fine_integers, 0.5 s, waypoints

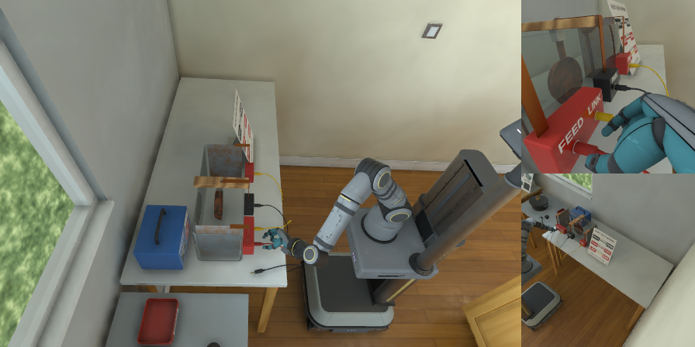R 539 110 919, 75 0 -66, -1 -100 0, 16, tips 13 20 104, 13 59 105, 6 37 59. Base. Camera 627 629 1906, -6 -65 -76, -100 1 7
53921,11017,91872,28619,-137,12926,1576,1268,1994,10438,1275,5945,10548,564,3713,5865,0,0,0

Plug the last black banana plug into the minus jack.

51028,11628,94223,28277,-818,13211,1644,1268,1894,10438,1278,5925,10552,565,3697,6217,-1,1,0
